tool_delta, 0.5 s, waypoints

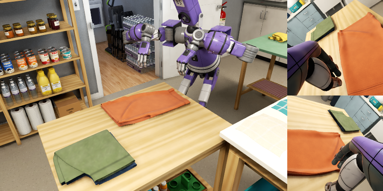R -13 589 1379, 0 100 1, -35 0 -94, 42, tips 15 18 124, 21 75 126, 4 76 125, -13 76 121. L 200 588 1227, 0 100 0, 77 0 64, 3, tips 14 -38 125, 21 -55 126, 4 -56 125, -12 -56 122. Base. Camera 1590, -2 51 86, 100 5 0

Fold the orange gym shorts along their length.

R500499500500500500501t500499500i500500500 L500500500500500500501t500500500i500499500m500499501r500500500 B504574438
